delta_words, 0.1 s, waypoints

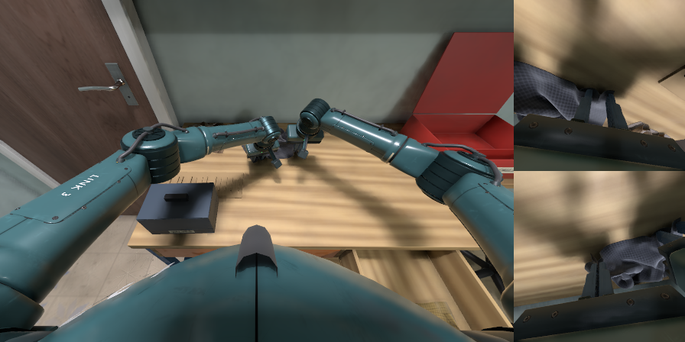R 151 450 516, -1 91 42, -100 -1 -1, 3. L 3 500 512, -14 91 40, -95 0 -32, 25. Base. Head 0 49. Camera 1297, 0 75 66, 100 0 0

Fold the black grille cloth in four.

R left 1 tipaway 0 close 3 L down 1 tipright 1 close 1 B500500500 E504497
